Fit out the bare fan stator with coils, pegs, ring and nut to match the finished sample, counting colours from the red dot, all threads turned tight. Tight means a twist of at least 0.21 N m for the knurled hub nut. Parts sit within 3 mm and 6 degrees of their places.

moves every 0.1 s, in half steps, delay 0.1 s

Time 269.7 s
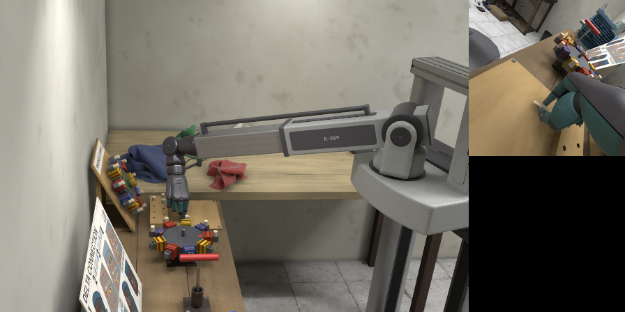C524 R473750673501600501516500401000t515539622i516562622m506533578r492530570l483531562e486692690

R505500504500540500500
R505500504500538500500t501504499m500500498
R506500505500538500500
R506500505502538501500
R506500505502538501500
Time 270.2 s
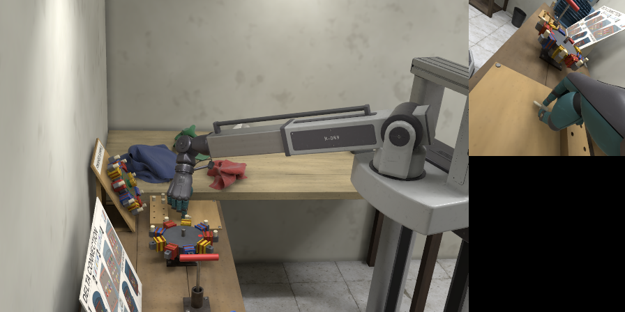C524 R474750675501600501480501402000t515538622i516562622m506533577r492530570l483531562e496692692

R508500506500538500500
R508500506500538500500
R508500506502538501500
R506498505502538501500
R506498505500538500500
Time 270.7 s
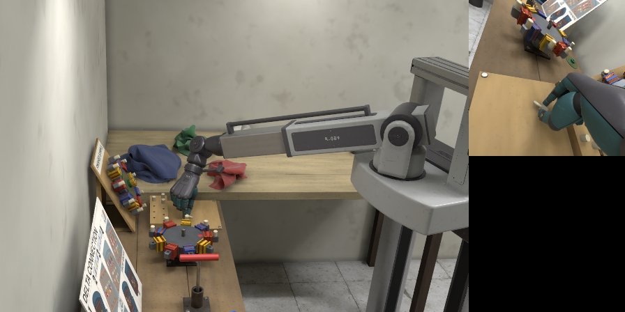C524 R476750677501600501448502415000t515538622i516562622m506533577r492530570l483531562e507691691

R506500505500538500500
R508502506502538501500
R506500505502538501500
R505500504502538501500
R505500504502538501500
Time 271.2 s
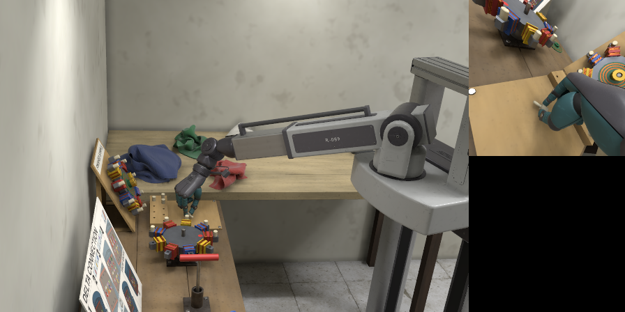C524 R478750678501600501422502438000t515538622i516562622m506533577r492530570l483531562e517691687

R505500504500538500500
R505500504500538500500
R503500503502538501500
R502500501502540501500
R500500500501538498500
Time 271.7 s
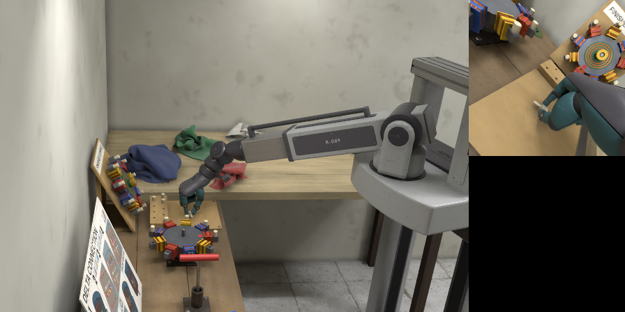C524 R479750680501600501405501469000t515538622i516562622m506533577r492530570l483531562e524690681

R498500499500536500500
R498504499502522501500
R500506500
hold
R498502499
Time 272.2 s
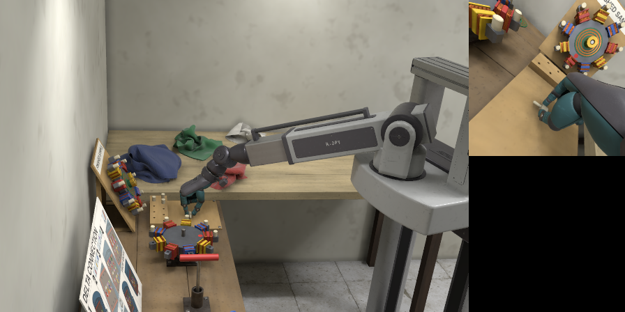C524 R479751680501600501401501485000t515538622i516562622m506533577r492530570l483531562e526691677

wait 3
R498502499
hold
hold
Rt501502499i500498499r500500499
Rt500499500i500499500r500500501l500500501
Ri500501500r499500500l499500500
Rt500499500r500500499l501500500
Rt500498500i500501500r500500499l501500500
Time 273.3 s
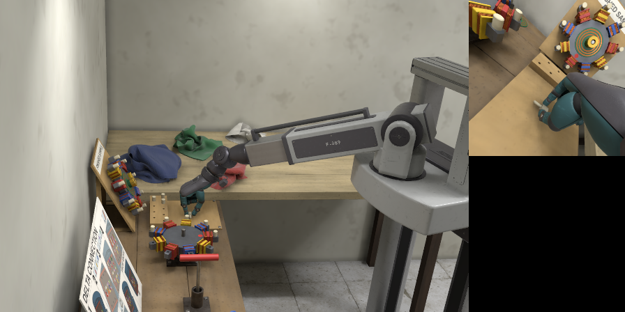C524 R479751680501600501401501485000t515538622i516563622m506533577r492530570l482531562e526691677

Ri500502500l501500500
Rt500496500i500504500
Rt500495500i500503500
Rt500495501i500501500
Ri500499500
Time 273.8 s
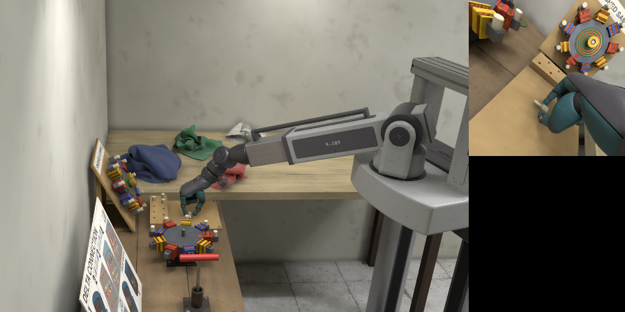C524 R479751680501600501401501485001t515534621i516566622m506533577r492530570l483531562e526691677

Ri500498500
Ri500497500
Ri500497500
Ri500497500
hold
hold
